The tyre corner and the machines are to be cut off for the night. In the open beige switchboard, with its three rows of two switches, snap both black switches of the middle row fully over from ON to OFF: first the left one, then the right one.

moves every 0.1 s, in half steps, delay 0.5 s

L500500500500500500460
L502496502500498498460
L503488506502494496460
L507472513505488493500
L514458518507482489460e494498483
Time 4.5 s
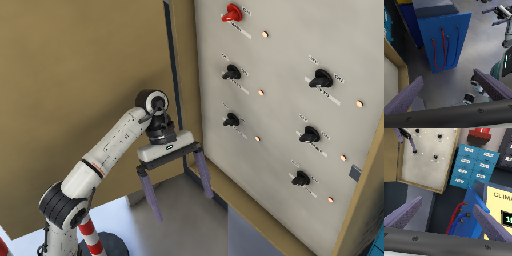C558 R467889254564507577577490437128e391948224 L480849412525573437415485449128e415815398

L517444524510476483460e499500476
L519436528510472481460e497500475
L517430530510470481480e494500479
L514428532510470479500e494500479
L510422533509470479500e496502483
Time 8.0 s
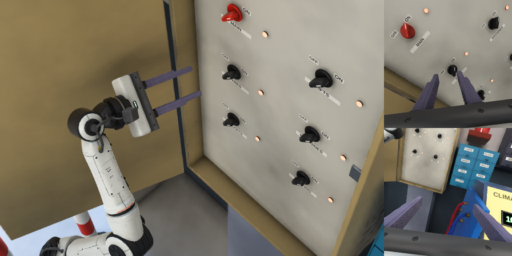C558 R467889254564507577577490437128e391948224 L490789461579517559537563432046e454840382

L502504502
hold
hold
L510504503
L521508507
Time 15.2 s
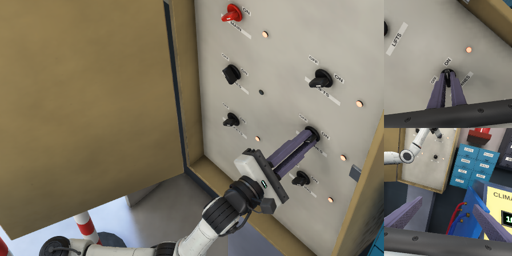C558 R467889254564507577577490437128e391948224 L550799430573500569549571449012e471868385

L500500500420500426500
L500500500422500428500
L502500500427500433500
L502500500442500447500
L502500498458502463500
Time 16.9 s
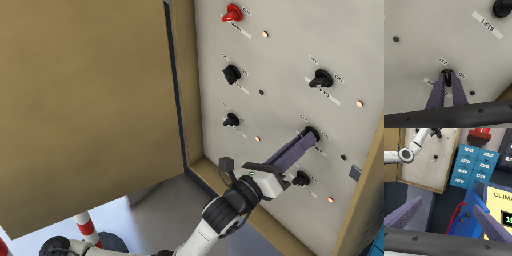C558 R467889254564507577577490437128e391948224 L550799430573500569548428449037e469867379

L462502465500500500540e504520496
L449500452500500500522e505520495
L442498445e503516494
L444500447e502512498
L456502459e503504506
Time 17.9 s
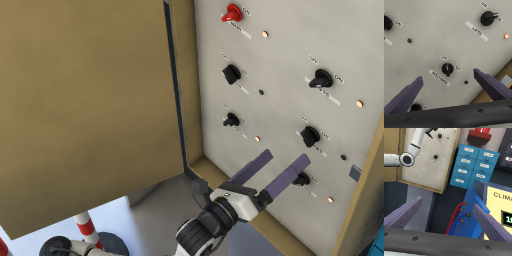C558 R467889254564507577577490437128e391948224 L535799415573499569548428449128e471872378

hold
hold
hold
hold
hold
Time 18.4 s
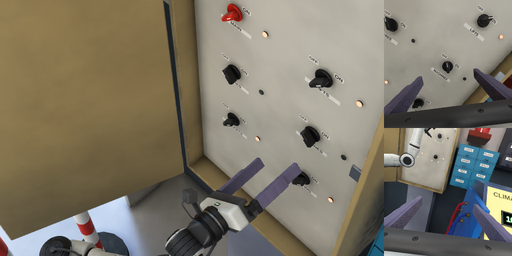C558 R467889254564507577577490437128e391948224 L532799413573500569548428450128e470872378

hold
hold
hold
hold
hold
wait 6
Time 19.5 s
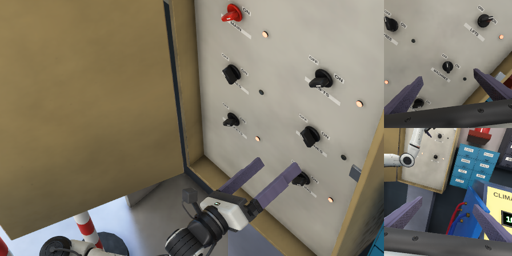C558 R467889254564507577577490437128e391948224 L532799413573500569548428450128e470872378

hold
hold
hold
hold
hold
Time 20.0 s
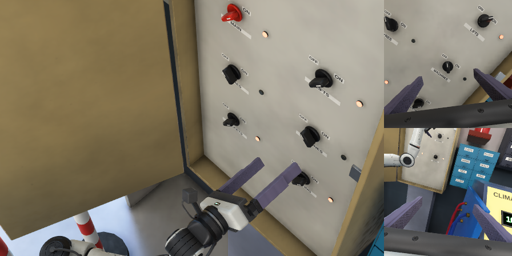C558 R467889254564507577577490437128e391948224 L532799413573500569548428450128e470872378

done
